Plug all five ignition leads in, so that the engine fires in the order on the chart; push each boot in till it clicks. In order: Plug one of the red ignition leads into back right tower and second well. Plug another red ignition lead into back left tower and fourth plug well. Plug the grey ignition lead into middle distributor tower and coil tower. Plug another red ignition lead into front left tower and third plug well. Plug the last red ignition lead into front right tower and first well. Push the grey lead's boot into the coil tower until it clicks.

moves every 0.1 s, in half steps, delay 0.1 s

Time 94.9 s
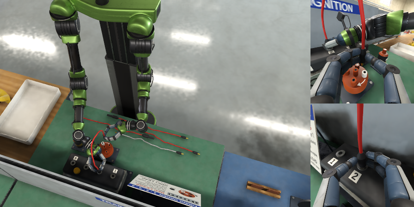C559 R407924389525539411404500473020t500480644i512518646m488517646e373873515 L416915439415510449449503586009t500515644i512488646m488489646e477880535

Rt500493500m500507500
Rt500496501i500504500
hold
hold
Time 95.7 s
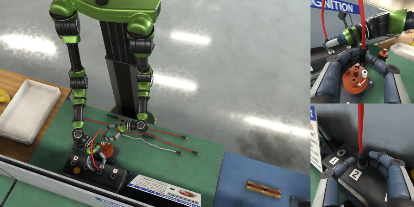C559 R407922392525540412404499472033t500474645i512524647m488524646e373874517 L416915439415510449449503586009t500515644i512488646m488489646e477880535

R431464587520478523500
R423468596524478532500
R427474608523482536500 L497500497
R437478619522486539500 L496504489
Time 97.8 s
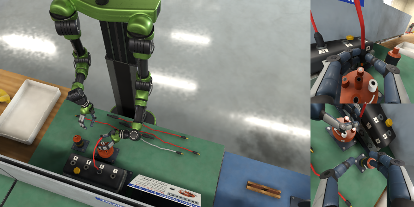C559 R386914458497576435430452446033t500474645i512524647m488524646e371880569 L405926428415510448448503585009t500515644i512488646m488489646e476881518

L501518497
L501518497
L502514499
L501510502499500498500
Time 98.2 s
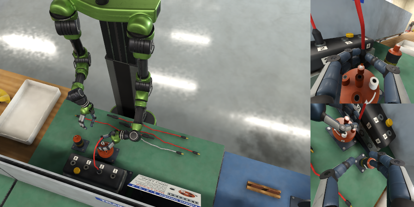C559 R386914458497576436430452446033t500474645i512524647m488524646e371880569 L405929428415512449448503586009t500515644i512488646m488489646e476881517

L501510502
L501510502
L501510502
L501510502
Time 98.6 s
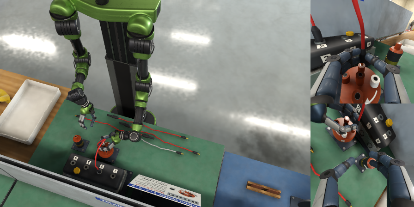C559 R386914458497576435430452446033t500474645i512524647m488524646e371880569 L405931428415513448448503586009t500515644i512488646m488489646e476881516

hold
hold
Lt500480491i500517493m500516493
L499502503t500478488i500519491m500518491
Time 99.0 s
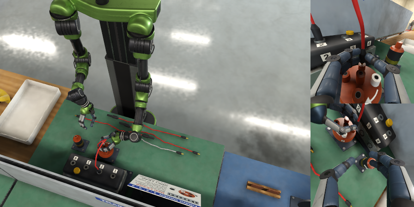C559 R386914458497576436431452446033t500474645i512524647m488524646e371880569 L406932428415513448448503586009t500514644i512488646m488489646e476881515

Lt500475487i500521490m500520490
hold
L499508503
L499516503
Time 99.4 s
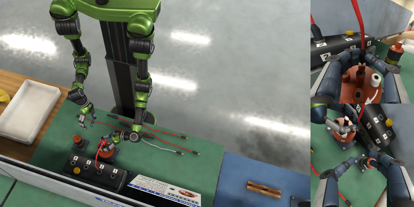C559 R386914458497576435431452446033t500474645i512524647m488524646e371880569 L405932428415513448448503586008t500514644i512488646m488489646e476881515

L499524503
L499528503
L499530503
L499532503
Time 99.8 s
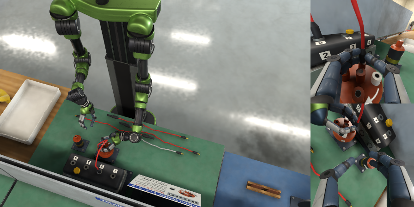C559 R386914458497576435431452446033t500474645i512524647m488524646e371880569 L405933428415512448448504586008t500514644i512488646m488489646e476881514

R500500500 L499526503
L499526503
hold
hold
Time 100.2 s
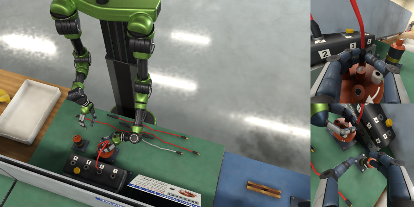C559 R386914459497576435431452446033t500474645i512524647m488524646e371880569 L405935428415511448449504586008t500514644i512488646m488489645e475881512

hold
L499514503
L499504503
L499498503
L499494503
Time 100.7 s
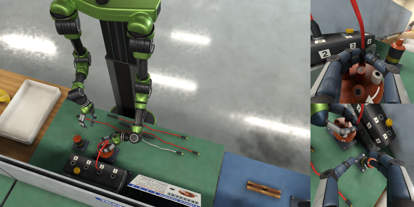C559 R386914459497576435431452446033t500474645i512524647m488524646e371880569 L405935428415512448448504586008t500514644i512488646m488489645e475881512

hold
hold
hold
Lt500480490i500517492m500516493
hold
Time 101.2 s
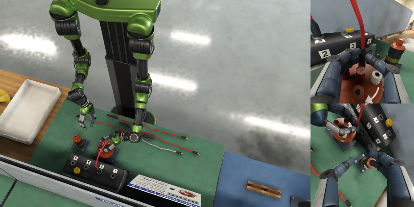C559 R386914458497576436430452446033t500474645i512524647m488524646e371880569 L405934428415513448448503586008t500514644i512488646m488489646e476881514

Lt500478488i500519491m500518491
Ri500501500m500501500 Lt500488495i500510496m500510496
Lt500500501i500501500m500501500
Lt500502500i500499500m500499500
Lt500502500i500498500m500498500
Lt500503499i500497499m500497499
Lt500506500i500492500m500492500
Lt500507500m500491500
Lt500504501m500494501
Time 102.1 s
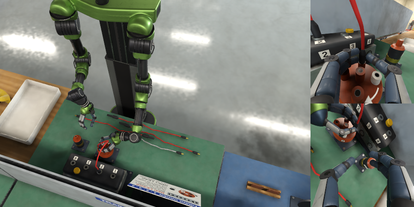C559 R386914458497576436430452446034t500474645i512525647m488525646e371880569 L405934428415513449449503586018t500519644i512484646m488484646e476881514

hold
hold
L514496510
L535494522499500496500
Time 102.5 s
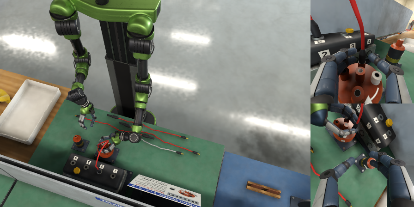C559 R386914458497576436430452446034t500474645i512525647m488525646e371880569 L405934428415513449449503586027t500523645i512478646m488478647e476881514

L560490534497500486500
L581486540495502472500
L596486539493502462500
L603488536493504454500
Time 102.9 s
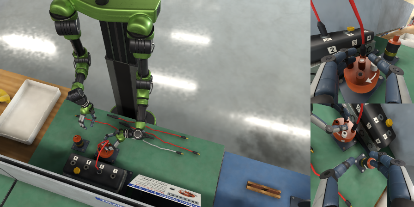C559 R386914458498576436431452446034t500474645i512525647m488525646e371880569 L415933433416520449450509586027t500523645i512478646m488478647e477881521

L608494532494504451500
L614500530493506449500
R501500504501500502500 L618510529494504451500
R505504507503500503500 L624518527494506451500
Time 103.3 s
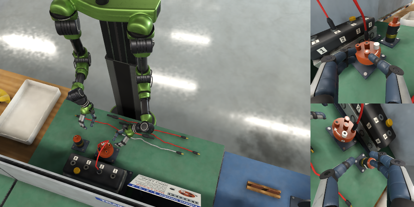C559 R386914458497576436431452446034t500474645i512525647m488525646e371880569 L435933438424541450458527587027t500523645i512478646m488478647e475880533

R513510514507498508500 L628524528494506451500
R523520524511496513500 L632528528494506451500
R533528533515494520500 L634530528494506451500
R540536543519494525500 L635530530494506453500
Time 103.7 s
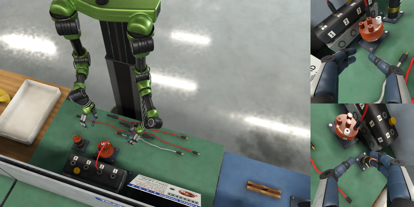C559 R389917461494579439435451443034t500474645i512525647m488525646e370880569 L455937443435558450469540586027t500523645i512478646m488478647e471880535

R547540549522492528500 L634530528495506455500
R551546554522492528500 L636528527496506457500
R554548558522492528500 L636526527496506457500
R557552561522492526500 L638524526498506456500
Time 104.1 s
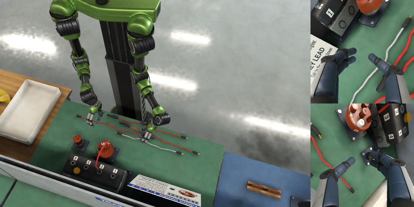C559 R395923468484584447444449435034t500474645i512525647m488525646e368881567 L474942446446568450480547586027t500523645i512478647m488478647e469880535

R558554563521494524500 L636522527498508456500
R558556565519494523500 L638520526498508456500
R559556566518494521500 L638516526500508456500
R560556568518494521500 L638514526499508454500
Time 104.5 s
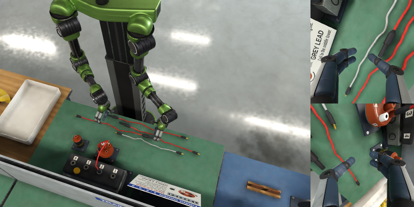C559 R404932478474586456454449428034t500474645i512525647m488525646e367881564 L497945451461578451495551586027t500523645i512478647m488478647e467880531

R561556568518494521500 L638514526500510451500
R561558568518494521500 L638516526500510451500
R561558566520494523500 L638516526500510451500
R561558566521492524500 L636514527501508455500
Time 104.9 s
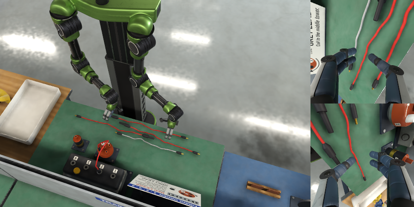C559 R413941489464586463462451422034t500474645i512525647m488525646e368881559 L519948455479585452512551585027t500523645i512478647m488478647e468881528

R555552561520494523500 L625512525503508459500
R545544552517494518500 L606510520503506467500
R532530538510496511500 L577508514503504478500
L544504510502502487500
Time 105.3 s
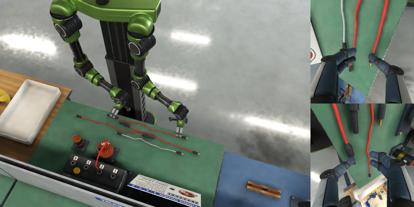C559 R422950498455584470471455416034t500474645i512525647m488525646e374881553 L539950459495589454526546585027t500523645i512478647m488478647e470881524

R506508513 L519500506
R500502506502500499500
hold
hold
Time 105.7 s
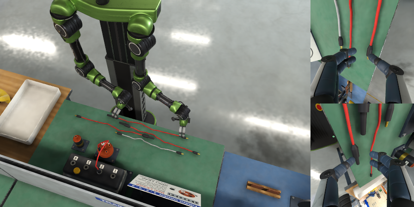C559 R423951500454584471473456415034t500474645i512525647m488525646e376881552 L543951459499589454528544585027t500523645i512478647m488478647e471881523

R500498500
hold
R499498498
hold
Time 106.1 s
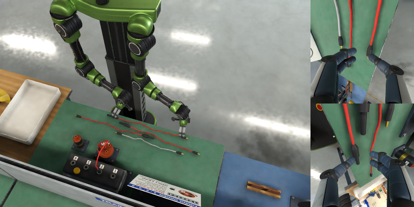C559 R423951500454584472473456415034t500474645i512525647m488525646e376881551 L543951459499589454528544585027t500523645i512478647m488478647e471881523

R497500499
hold
hold
hold
R496514501511500496500 L504514499511500496500t500501500i500499500
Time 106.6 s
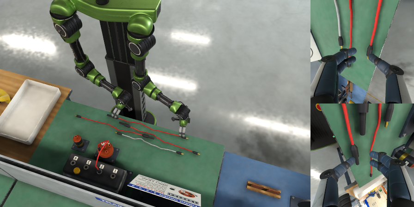C559 R423951500454584472473456415034t500474645i512525647m488525646e376881551 L543951459499589454528544585027t500523645i512478647m488478647e471881523

R492528501521500493500 L508528497523500492500
R491538499530500490500 L509540495532500489500
R490540497534502488500 L507542495534500488500
R493538498536502488500 L505538496536500488500
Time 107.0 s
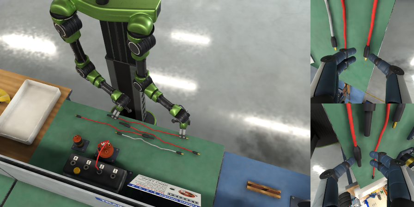C559 R422955500457588481471467410034t500474645i512525647m488525646e378881550 L544955459502594465530533590029t500524645i512477647m488478647e474881521

R495534498534502488500 L501534497534500488500
R496528499525500492500 L499526498525500492500
R498520501 L498520501
R499512503
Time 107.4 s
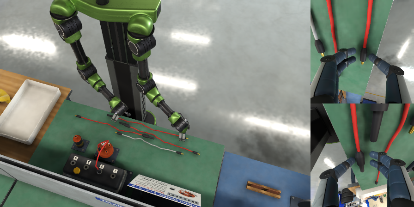C559 R422961500462592497469484406034t500474645i512525647m488525646e381881545 L545961458508598482531515594029t500524645i512477647m488478647e480881516

Rt500499500
Lt500501501
hold
R498504501t500497501
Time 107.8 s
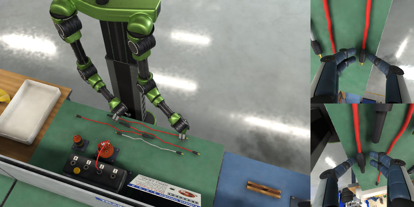C559 R422962500462593499469486406033t500476645i512525647m488525646e382880544 L545961459508598483531514594027t500522645i512477647m488478647e480881515

Lt500502502
Rt500503501i500495500m500496500 Lt500497501i500505500m500505500
Lt500496501
Rt500503501i500495500 Lt500495500i500505500m500505500
Rt500504500i500495500m500496500 Lt500495500i500505500m500505500
Rt500504500i500495500m500496500 Lt500495500i500505500m500505500
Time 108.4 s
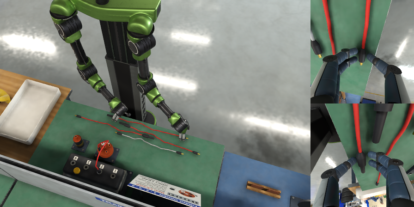C559 R422961500462593499469486406026t500478645i512521647m488522646e382880544 L545961459508598483531513594019t500519645i512482647m488482647e480881515

Rt500504500i500495500m500496500 Lt500496500i500505500m500505500
Rt500504500i500495500m500496500 Lt500501500i500505500m500501500
Rt500499501i500500499m500496501 Lt500495498i500504498m500505498
Rt500498500i500500499m500496500 Lt500484493i500512495m500513495
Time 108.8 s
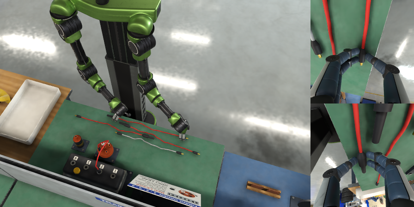C559 R422962500462593499469486406019t500481645i512517647m488517646e382880544 L545962459508598483531514594012t500515645i512486647m488486647e480881515

Rt500501500i500498499m500500499 Lt500475487i500519491m500520491
Rt500511496i500489497m500493497 Lt500473485i500521490m500522490
Rt500522491i500481494m500485494
Rt500528485i500477490m500479491 Lt500476487m500522489
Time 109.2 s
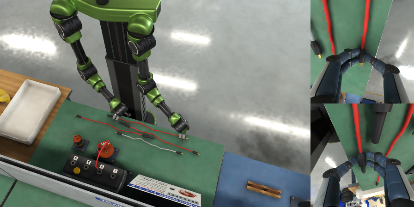C559 R422962500462593499469486406016t500482645i512516646m488515646e382880544 L545962459508598483531514594008t500512643i512487646m488487646e480881515

Rt500527486i500477490 Li500522489
R498498501496500501500t500526487 L498496501496500501500
R499492503492500503500t500525487i500476489 L497490503492500503500
R503478503483500506500m500479491 L495478504483500506500
